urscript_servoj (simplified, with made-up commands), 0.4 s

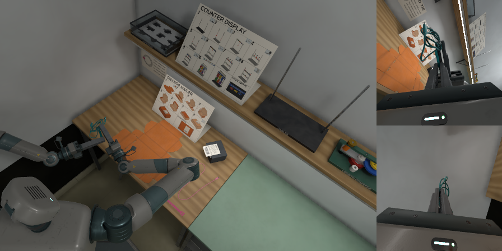R joints 68 46 -104 128 -58 -57 26, 611 -55 1142, 78 58 24, 19 14 -97, 5. L joints 90 34 -124 129 -49 -46 20, 549 -64 1113, 50 -87 -3, -22 -16 96, 8. Torso joints 789. Base. Camera -154 -392 2308, 57 -10 -82, -1 -99 11
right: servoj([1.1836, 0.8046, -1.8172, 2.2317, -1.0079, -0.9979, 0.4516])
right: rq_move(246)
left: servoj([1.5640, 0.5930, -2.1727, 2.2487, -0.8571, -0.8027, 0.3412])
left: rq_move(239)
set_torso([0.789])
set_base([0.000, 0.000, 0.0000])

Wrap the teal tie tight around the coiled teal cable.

right: servoj([1.1824, 0.8044, -1.8166, 2.2306, -1.0111, -0.9984, 0.4542])
right: rq_move(255)
left: servoj([1.5649, 0.5924, -2.1726, 2.2483, -0.8551, -0.8020, 0.3417])
left: rq_move(249)
set_base([0.000, 0.000, -0.0002])
